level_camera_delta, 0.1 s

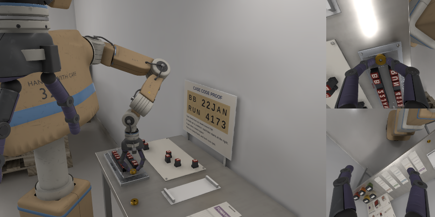R -165 150 303, 0 100 0, 28 0 96, 126, tips 0 -74 146, 0 74 147. L -130 577 947, 0 100 0, -97 0 -26, 25, tips 0 21 146, 0 -20 147. Base. Camera 630, 0 30 95, 100 0 0

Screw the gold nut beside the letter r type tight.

R500500500500500500500i500500500 L500500500500449500508t500503500i500496500 B500500500
